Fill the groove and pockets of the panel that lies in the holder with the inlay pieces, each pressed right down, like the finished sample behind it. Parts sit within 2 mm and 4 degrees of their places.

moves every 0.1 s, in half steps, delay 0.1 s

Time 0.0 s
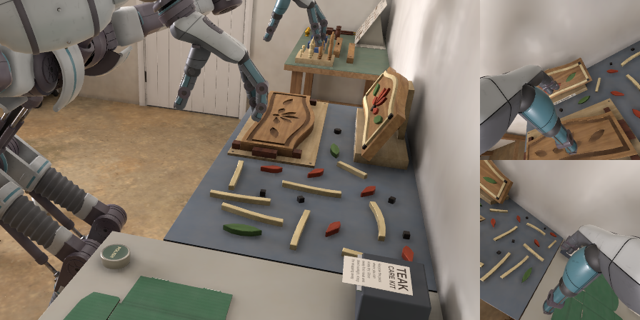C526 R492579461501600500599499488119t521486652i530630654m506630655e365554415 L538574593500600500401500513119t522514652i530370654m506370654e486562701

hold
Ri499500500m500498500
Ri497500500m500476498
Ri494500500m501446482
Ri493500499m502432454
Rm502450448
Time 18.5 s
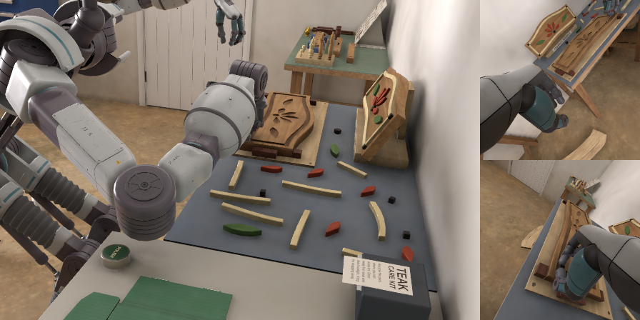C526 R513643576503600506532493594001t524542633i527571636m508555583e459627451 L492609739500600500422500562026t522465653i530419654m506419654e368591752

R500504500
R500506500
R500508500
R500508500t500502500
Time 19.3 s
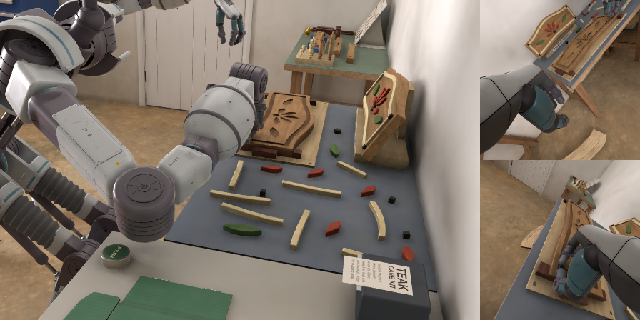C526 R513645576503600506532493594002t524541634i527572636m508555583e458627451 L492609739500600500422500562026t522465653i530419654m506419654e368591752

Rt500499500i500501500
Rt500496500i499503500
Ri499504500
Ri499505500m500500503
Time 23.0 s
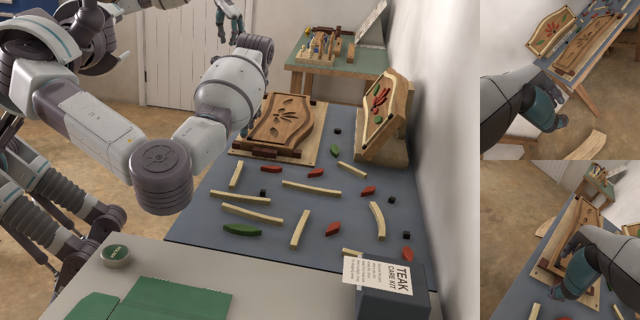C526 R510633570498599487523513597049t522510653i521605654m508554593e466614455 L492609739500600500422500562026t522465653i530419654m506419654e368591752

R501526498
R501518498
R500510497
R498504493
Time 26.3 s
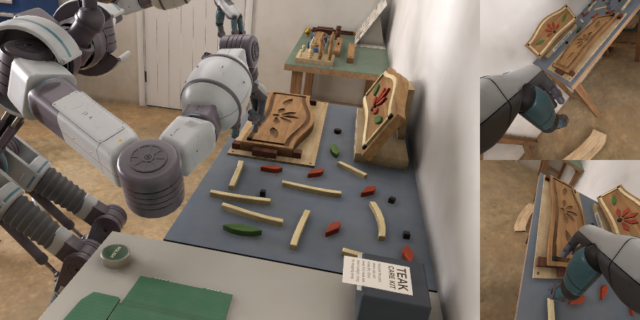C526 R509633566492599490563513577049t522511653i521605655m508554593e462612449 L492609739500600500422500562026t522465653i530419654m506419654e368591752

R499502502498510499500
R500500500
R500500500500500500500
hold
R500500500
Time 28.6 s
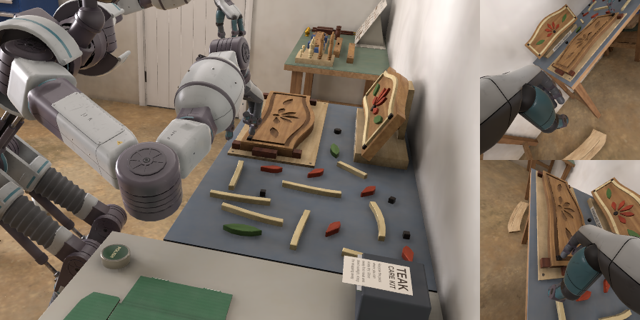C526 R505635568491599492568512572049t522511653i521605655m508554593e461614449 L492609739500600500422500562026t522465653i530419654m506419654e368591752

R498512499
R500514500
hold
R500502500
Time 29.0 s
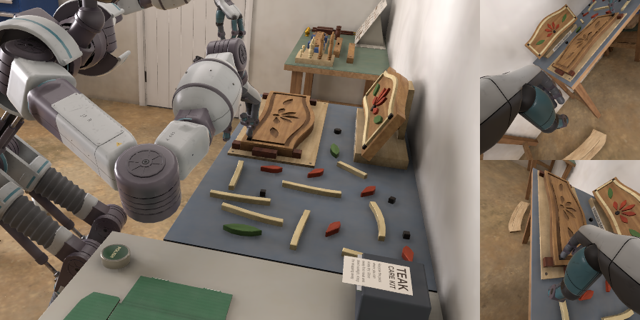C526 R504637568491599492568512572049t522511653i521605654m508554593e461614449 L492609739500600500422500562026t522465653i530419654m506419654e368591752

R500484500
R500468500
R500474500e509478505
R500490500
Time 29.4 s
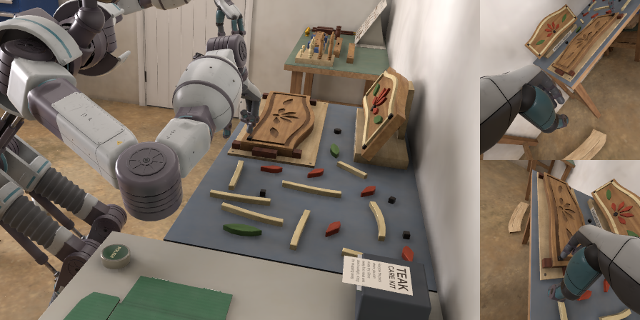C526 R504633568491599492568512572049t522511653i521605654m508554593e462613449 L492609739500600500422500562026t522465653i530419654m506419654e368591752

hold
hold
hold
R518518497497498500500
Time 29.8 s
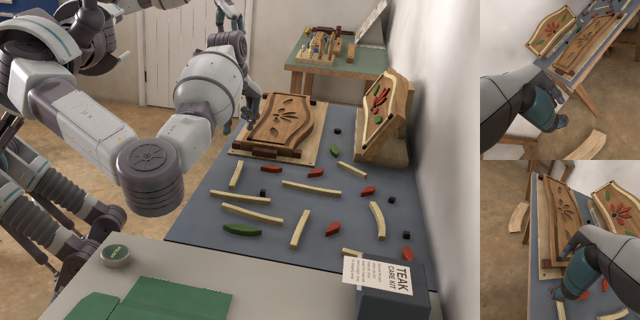C526 R504632568491599492568512572049t522511653i521605654m508554593e462611449 L492609739500600500422500562026t522465653i530419654m506419654e368591752

R536532494
R528532494
R510520498
R497508500
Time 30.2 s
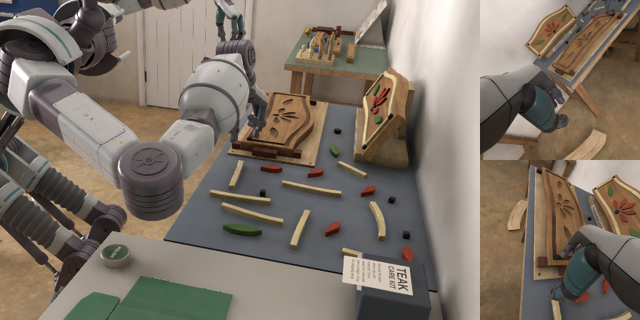C526 R509638567491599490567513573049t522511653i521605654m508554593e462614450 L492610739500600500422500562026t522465653i530419654m506419654e368591752

R490502502
R490500502
R492500501
R494500501
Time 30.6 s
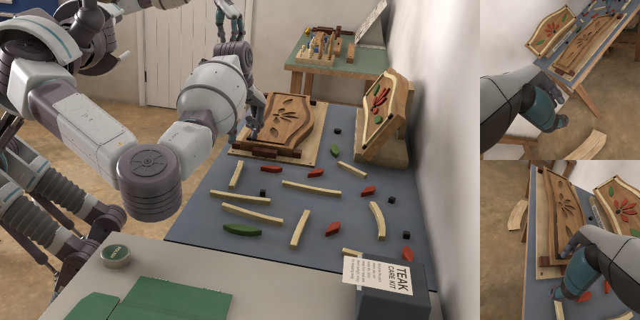C526 R508638567491599490567513573049t522511653i521605654m508554593e461615449 L492609739500600500422500562026t522465653i530419654m506419654e368591752

R497498500
R502492501
R502484501
R490484502
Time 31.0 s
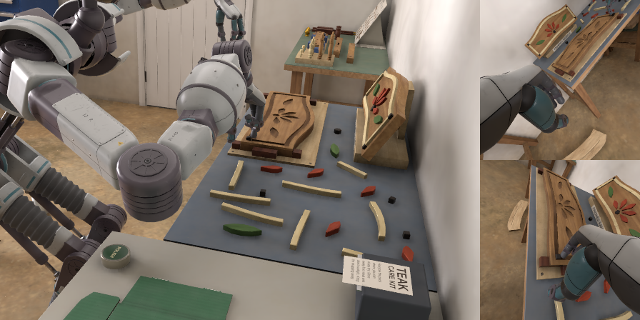C526 R507637567491599490567513573049t522511653i521606654m508554593e462614449 L492609739500600500422500562026t522465653i530419654m506419654e368591752

R478488505
R482498503
R493504502
R500510500
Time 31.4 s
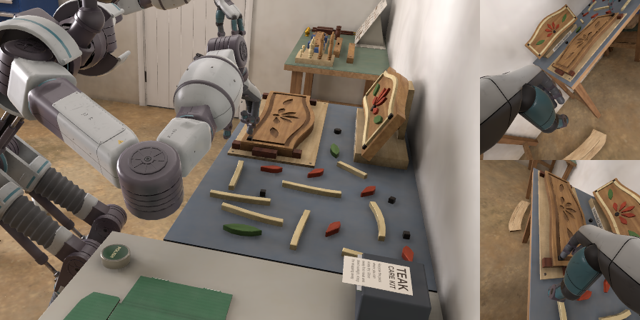C526 R504635568491599490567513573049t522511653i521605655m508554593e462613449 L492609739500600500422500562026t522465653i530419654m506419654e368591752

R500512500
R500510500
R500502500
R500486500e506484499
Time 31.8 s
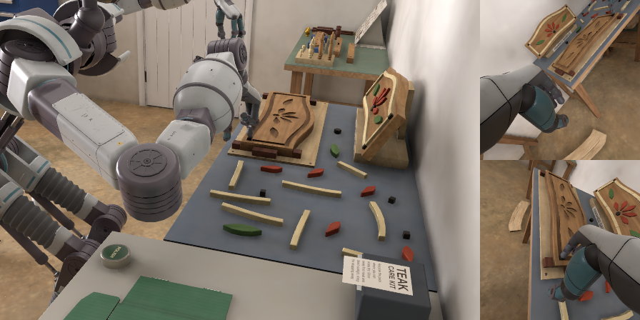C526 R504637568492599491567512573049t522511653i521605654m508554593e461614449 L492609739500600500422500562026t522465653i530419654m506419654e368591752

R500468500
R500472500
hold
hold
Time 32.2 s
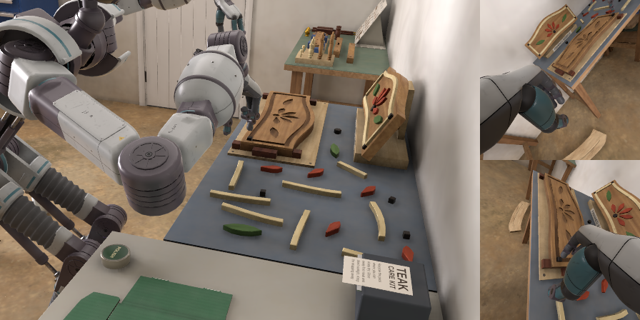C526 R504632568491599490567513573049t522511653i521605654m508554593e463611449 L492609739500600500422500562026t522465653i530419654m506419654e368591752

hold
hold
R519516495
R534532490501502498500
R528532492
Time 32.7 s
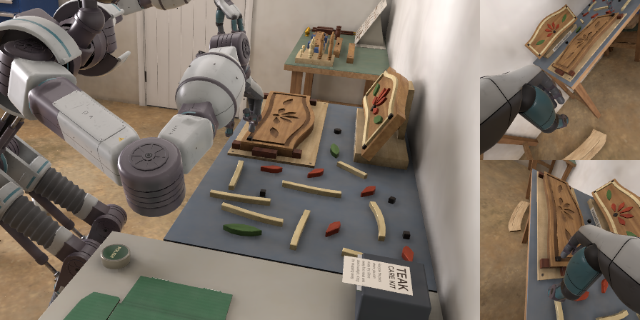C526 R507634567491599490567513573049t522511653i521605654m508554593e463612450 L492609739500600500422500562026t522465653i530419654m506419654e368591752

R508520496
R496508502500500500500
R492502504
R490500502
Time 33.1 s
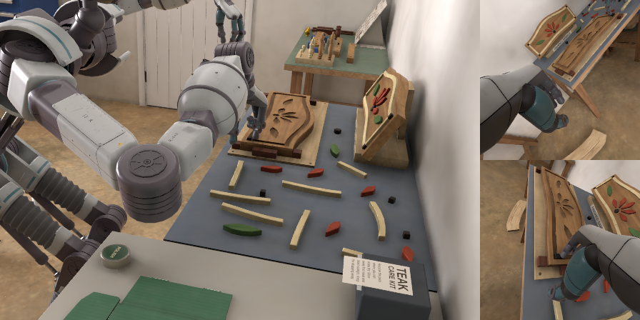C526 R509638567491599491568513572049t522511653i521605654m508554593e461614449 L492609739500600500422500562026t522465653i530419654m506419654e368591752

R490500502
hold
R497500500
R500492500
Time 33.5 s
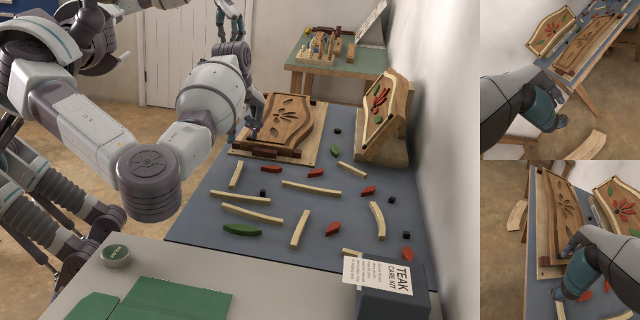C526 R507638567492599491568512572049t522511653i521606654m508554593e461615449 L492609739500600500422500562026t522465653i530419654m506419654e368591752

R500484500
R490484502
R481490505
R483496504
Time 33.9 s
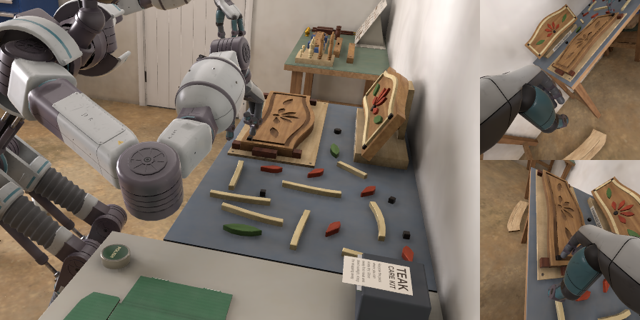C526 R506635568492599491568512572049t522511653i521605655m508554593e462613449 L492609739500600500422500562026t522465653i530419654m506419654e368591752

R493504502
R500510500
R501514498
hold
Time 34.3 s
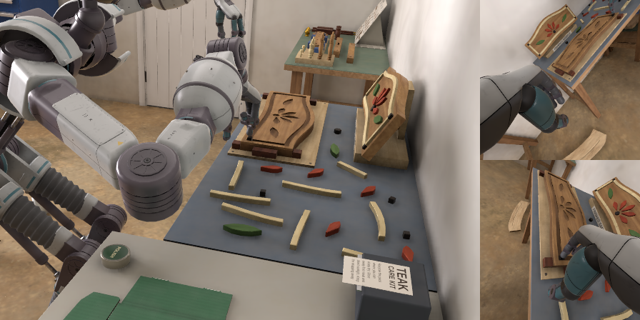C526 R504637568491599491568513572049t522511653i521605655m508554593e462614449 L492609739500600500422500562026t522465653i530419654m506419654e368591752

R498502499
R500484500
R500468500
R500474500
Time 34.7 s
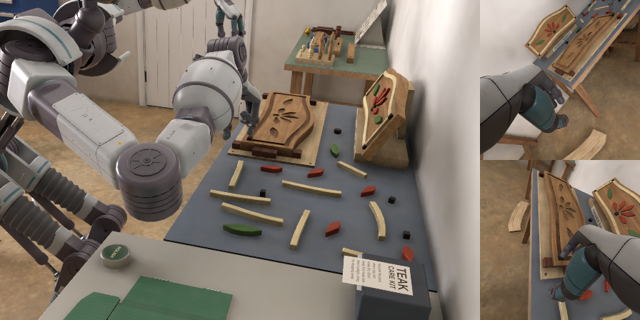C526 R504634568492599491568512572049t522511653i521605655m508554593e462614449 L492609739500600500422500562026t522465653i530419654m506419654e368591752

Re501488498
R500500500
hold
R503502500
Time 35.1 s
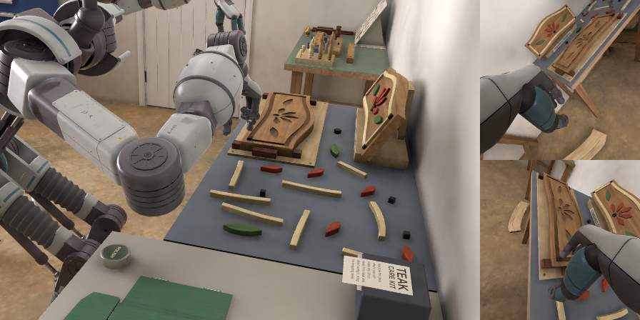C526 R504632568491599491568513572049t522511653i521605655m508554593e462611449 L492609739500600500422500562026t522465653i530419654m506419654e368591752

R519516495
R535530492
R526530493
R510520498
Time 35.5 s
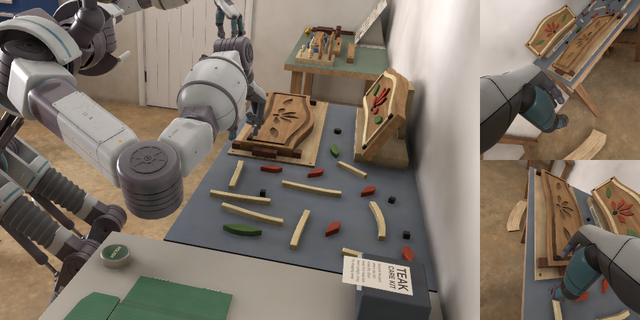C526 R509636567491599491568513572049t522511653i521605655m508554593e462613449 L492609739500600500422500562026t522465653i530419654m506419654e368591752

R497508500
R490502502
R490500502
R493500502
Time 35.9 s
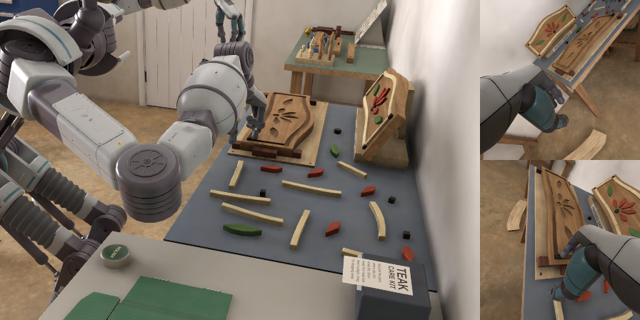C526 R508638567491599491568513572049t522511653i521605655m508554593e461614449 L492609739500600500422500562026t522465653i530419654m506419654e368591752

R496500502
hold
hold
R501498498
R504492498
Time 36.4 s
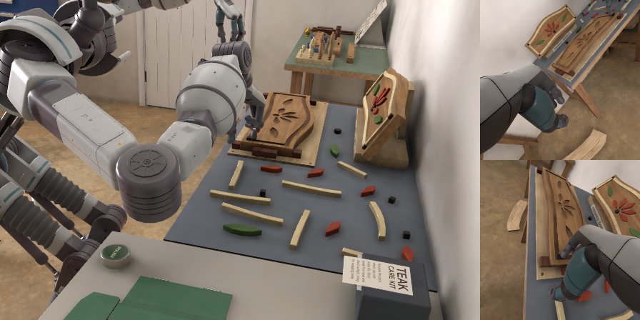C526 R507638567491599491568512572049t522511653i521605654m508554593e461615449 L492609739500600500422500562026t522465653i530419654m506419654e368591752

R503482500
R502476501
R500484500
hold
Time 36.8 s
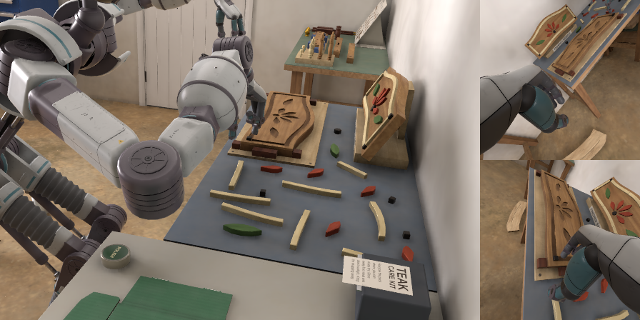C526 R508634567492599491568512572049t522511653i521605655m508554593e462613449 L492609739500600500422500562026t522465653i530419654m506419654e368591752

hold
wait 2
R512498507t500501499i500498499
R529494516500498500500t500505494i500494493
R556496533503494500500t502510486i502492487
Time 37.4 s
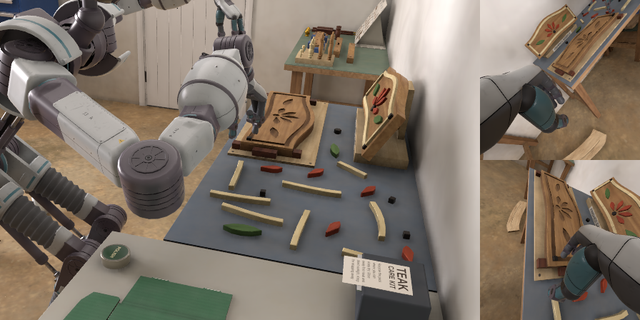C526 R509634567491599491568512572048t522511653i521605654m508554593e463613450 L492609739500600500422500562026t522465653i530419654m506419654e368591752

R580498548504492498500t503511481i503491483e542498550
R596500556504488495500t502508485i503491487e549496561
R605498561505486494500t501507492i502491493e549498569
R609500563508486494500t500506498i501496498e548502573
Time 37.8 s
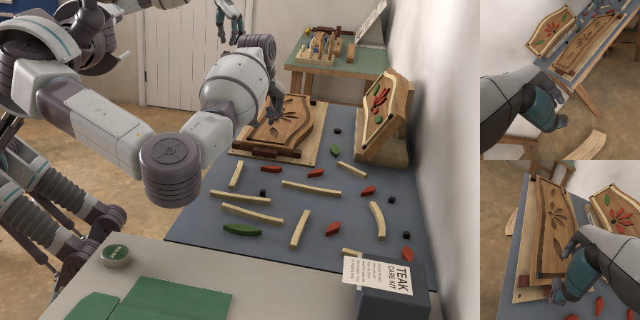C526 R525633577493599492564510577030t524523635i524593637m508554593e471612461 L492609739500600500422500562026t522465653i530419654m506419654e368591752

R609500563508486494500t499503500i500497500
R607500562506484492500t500501500i500496500
R609498563508484491500
R610498562509484492500t500503500
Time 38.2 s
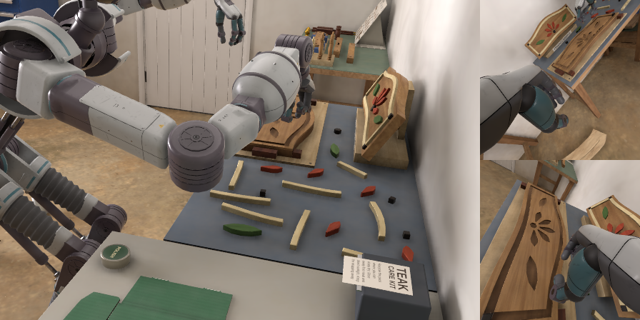C526 R548634590496600496555505584022t524528633i525587635m508554593e482612478 L492609739500600500422500562026t522465653i530419654m506419654e368591752

R610500562508484494500t500501500e536488594
R609502563508486494500t500503499i500498499m500500497e536480602
R606506564508488494500t500502500i500501500m500500499
R593524553505490494500t500501500i500499500
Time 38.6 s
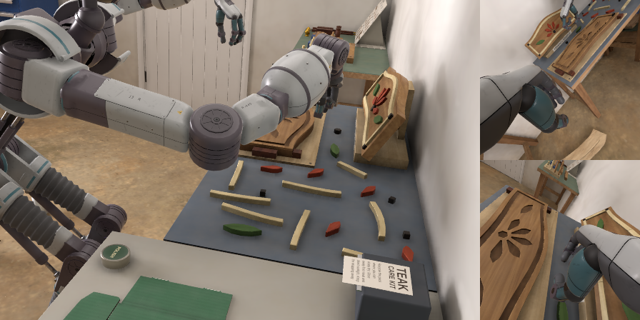C526 R572634604499600501545499589019t524530633i525584635m508554593e490609499 L492609739500600500422500562026t522465653i530419654m506419654e368591752

R574538542505492494500t500501501i500501501m500500502
R542542524502494494500t500501500
R515536507i500501500m500500501
R501520498
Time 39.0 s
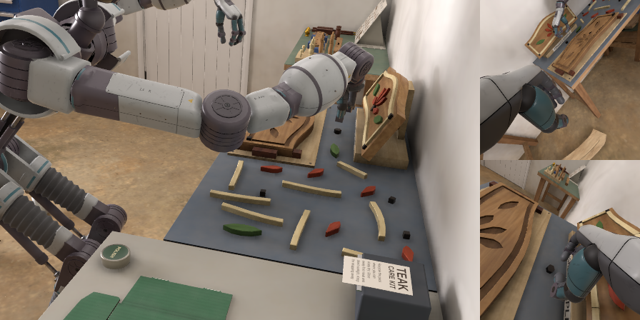C526 R588641613501600504538496592017t524532633i526584635m508554593e494609518 L492610739500600500422500562026t522465653i530419654m506419654e368591752

hold
R502500501501500498500
hold
hold
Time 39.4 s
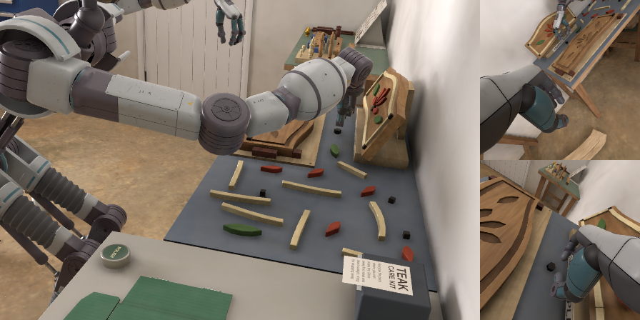C526 R588643613502600505538495592017t524532633i526585635m508554593e493611518 L492609739500600500422500562026t522465653i530419654m506419654e368591752

R494516516
R492532529500502500500t500501500i500498500
R493540528m500500499
R497536513t500503499i500497499m500500496
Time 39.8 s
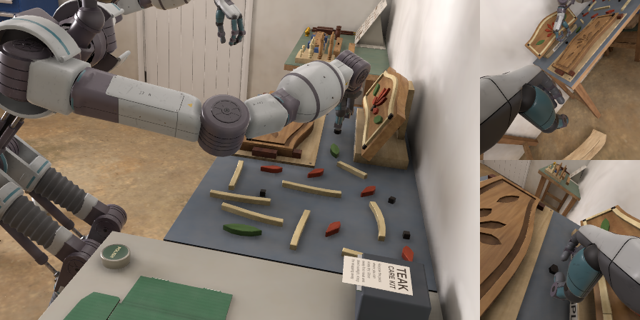C526 R587647616502600505539495592017t524532633i526584635m508554593e493613520 L492609739500600500422500562026t522465653i530419654m506419654e368591752

R499532502t499500500i500499500m500501500e498512496
R500524497t500502499i500498499m500500499
R501510498t500500501i500500501m500500502
hold
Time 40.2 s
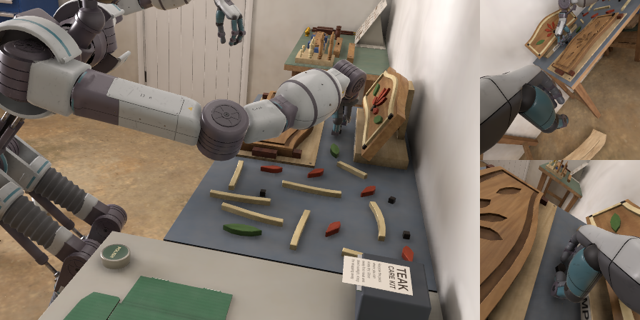C526 R587654618502600505539495592014t524534633i526582635m508555592e493616520 L492609739500600500422500562026t522465653i530419654m506419654e368591752

hold
Rt500501500i500498500m500500501
Rt500505500i501495500
Ri501495500
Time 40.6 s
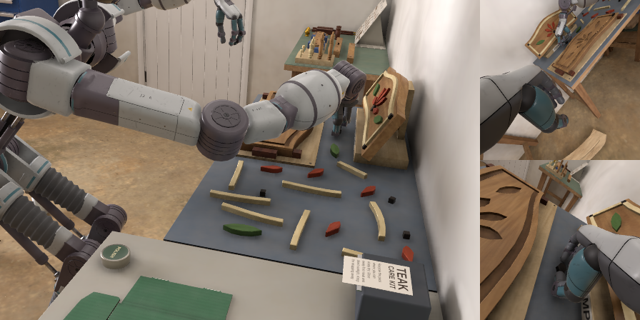C526 R587654618503600505539495592014t524534633i526582636m508554593e493616520 L492609739500600500422500562026t522465653i530419654m506419654e368591752

Ri501495500
Ri500495500
Rt500497499i500499499
Rt500499499i500498499m500500498
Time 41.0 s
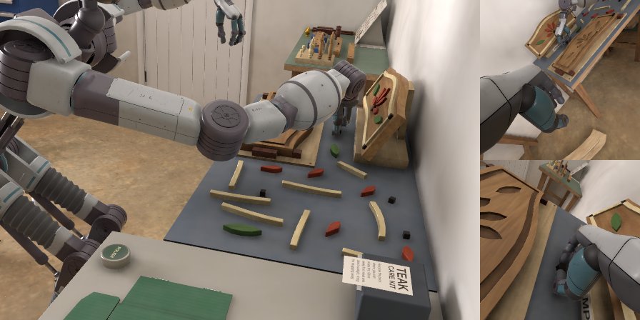C526 R587654618503600505539495592007t524538634i527576636m508554593e493616520 L492609739500600500422500562026t522465653i530419654m506419654e368591752

Rm500499496
Rt500502499i500497499
Rt500503499m500500496
Ri500497499m500500496
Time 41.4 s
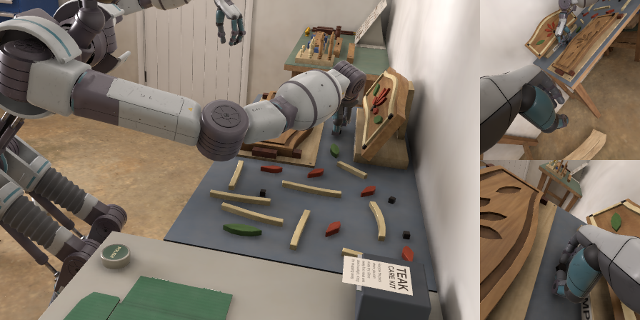C526 R587654618503600505539495592007t524537633i527575635m509554590e493616520 L492609739500600500422500562026t522465653i530419654m506419654e368591752

Rm500500496
Rm500500496
Rm500501497
R500494500
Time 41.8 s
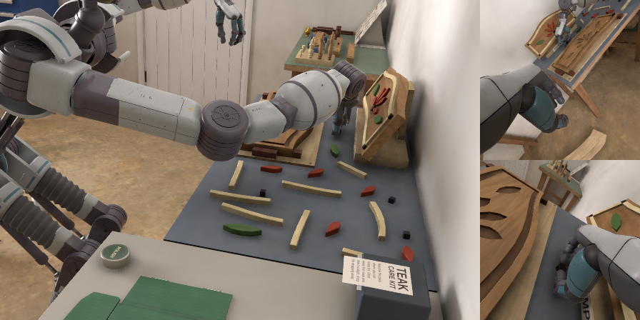C526 R587654618503600505539495592006t524537633i527574635m509554585e493616520 L492609739500600500422500562026t522465653i530419654m506419654e368591752

R500488500
R500478500
R497470500
R485450503
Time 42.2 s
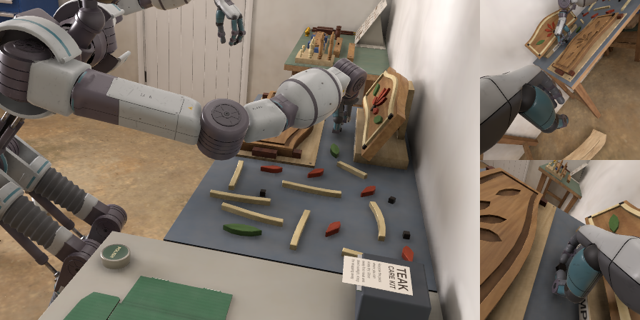C526 R587651618503600505539495592007t524537633i527574635m509555583e493615520 L492609739500600500422500562026t522465653i530419654m506419654e368591752

R469436506500498500500
R440446513500496500500e496486461
R409472519500496500500
R395492520500496500500
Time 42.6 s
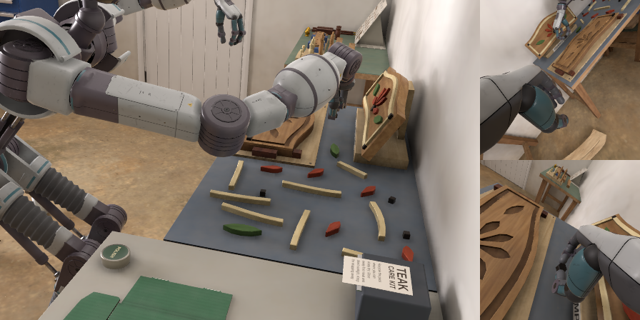C526 R580640620503600505538494592007t524538633i527574635m509555583e493611515 L492609739500600500422500562026t522465653i530419654m506419654e368591752

R393502521499494502500
R393502523500494503500
R394502525500494503500e489516470
R400506521e490512474
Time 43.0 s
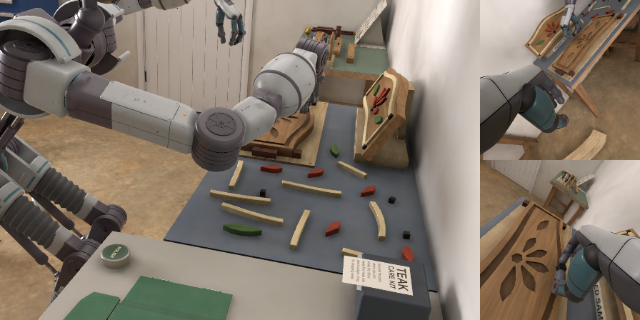C526 R557639624504600505535494594007t524538633i527574635m509555583e490616505 L492609739500600500422500562026t522465653i530419654m506419654e368591752

R412506519500496503500
R440514513
R468514507
R486512504
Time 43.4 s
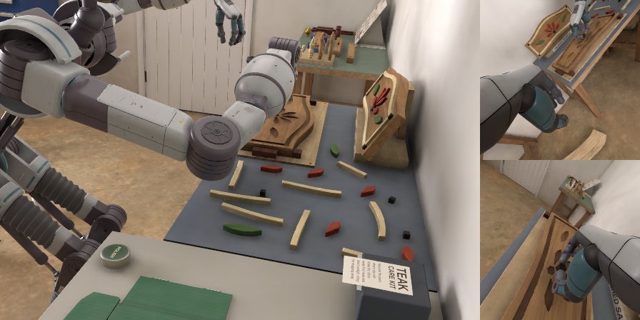C526 R538640628503600505532494595007t524538633i527574635m509555583e488619501 L492609739500600500422500562026t522465653i530419654m506419654e368591752

hold
hold
hold
R500506500
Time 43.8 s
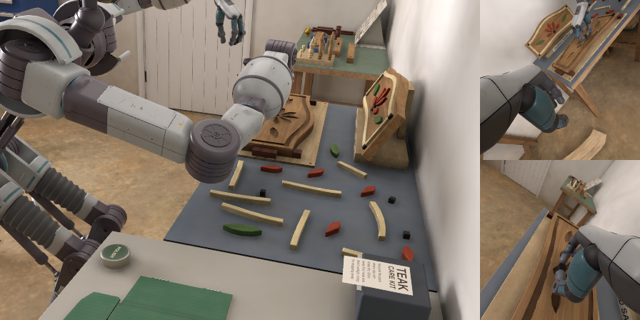C526 R536641629502600505532494595007t524538633i527574635m509555583e488621501 L492609739500600500422500562026t522465653i530419654m506419654e368591752

R499512502
R499512502
R499510502
R500506500
